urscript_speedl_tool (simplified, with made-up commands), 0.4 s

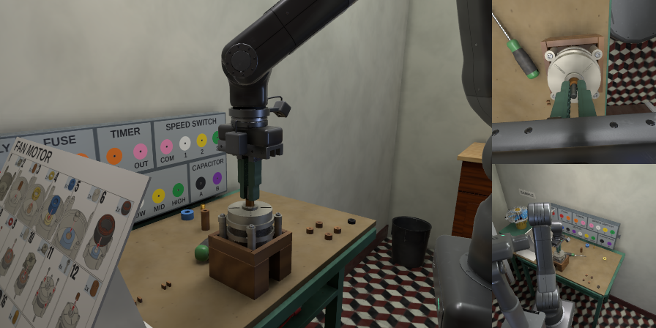R 5 199 590, 0 100 0, 76 0 -65, 9. Base. Camera 381, 0 24 97, 100 1 0

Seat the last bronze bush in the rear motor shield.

speedl(in_tool([0.001, 0.001, 0.017, 0.00, 0.00, 0.00]), a=5)
rq_move(233)
set_base([0.000, 0.000, 0.000])
